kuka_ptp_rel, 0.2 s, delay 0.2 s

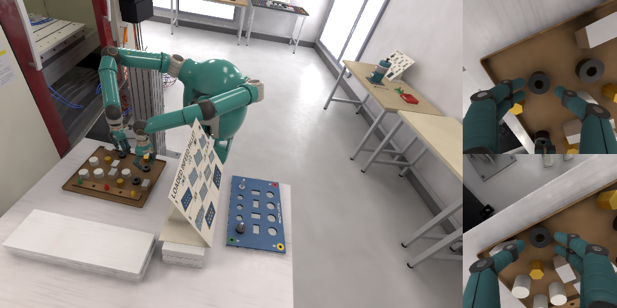R joints 103 70 -113 98 101 -56 -34, 477 -302 50, 0 0 -100, 23 97 0, 46, tips 0 -32 145, 12 31 146, -12 30 146. L joints 108 1 -102 43 -66 70 47, 498 -137 47, -1 -1 -100, 98 -22 -1, 46, tips 0 32 145, 12 -31 146, -12 -31 146. Torso joints 469. Base. Camera 1196 462 969, -72 -17 -67, -36 92 15

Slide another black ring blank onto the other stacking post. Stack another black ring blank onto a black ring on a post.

R: PTP_REL {A1 -1.05, A2 -0.78, A3 -0.21, A4 -0.75, A5 -0.12, A6 0.74, A7 -0.13}
R: GRIP(33.1)
R: SET_thumb({thumb_x 0.0, thumb_y 3.5, thumb_z 0.0})
R: SET_index({index_x 0.0, index_y -2.4, index_z 0.0})
R: SET_middle({middle_x 0.0, middle_y -1.9, middle_z 0.0})
L: PTP_REL {A1 -1.32, A2 -1.07, A3 -0.03, A4 -2.20, A5 0.15, A6 0.16, A7 -1.36}
L: GRIP(33.3)
L: SET_thumb({thumb_x 0.0, thumb_y -2.7, thumb_z 0.0})
L: SET_index({index_x 0.0, index_y 1.6, index_z 0.0})
L: SET_middle({middle_x 0.0, middle_y 2.6, middle_z 0.0})
SET_torso({t1 1.4})
